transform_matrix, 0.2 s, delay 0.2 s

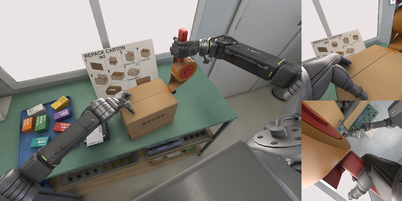R 564 -339 1223, 93 36 -8, -37 93 -1, 8, tips -8 3 102, 14 24 72, 5 23 68, -7 19 65, -16 25 67. L 510 -123 1026, -2 -51 -86, -97 20 -9, 81, tips 16 10 103, 17 -88 105, 4 -89 106, -8 -92 101, -24 -87 86. Base. Head -26 53. Camera 118 -35 1572, 54 -26 -80, -44 -90 0
right matrix: -0.074 -0.366 0.928 0.564 -0.038 0.931 0.364 -0.339 -0.997 -0.008 -0.083 1.223; gripper: 0.008; thumb: -0.008 0.003 0.102; index: 0.014 0.024 0.072; middle: 0.005 0.023 0.068; ring: -0.007 0.019 0.065; little: -0.016 0.025 0.067
left matrix: -0.223 -0.974 -0.024 0.510 -0.837 0.204 -0.508 -0.123 0.500 -0.093 -0.861 1.026; gripper: 0.081; thumb: 0.016 0.010 0.103; index: 0.017 -0.088 0.105; middle: 0.004 -0.089 0.106; ring: -0.008 -0.092 0.101; little: -0.024 -0.087 0.086
base: 0.000 0.000 0.000
head: -0.456 0.929

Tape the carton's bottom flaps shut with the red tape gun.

right matrix: -0.084 -0.359 0.929 0.564 -0.087 0.932 0.352 -0.290 -0.993 -0.051 -0.110 1.224; gripper: 0.000; thumb: -0.007 0.007 0.103; index: 0.013 0.023 0.072; middle: 0.005 0.023 0.065; ring: -0.008 0.017 0.057; little: -0.013 0.024 0.062
left matrix: -0.220 -0.975 -0.027 0.510 -0.837 0.203 -0.507 -0.123 0.500 -0.089 -0.861 1.019; thumb: 0.013 0.010 0.104; middle: 0.004 -0.089 0.105; ring: -0.011 -0.090 0.102; little: -0.024 -0.088 0.085
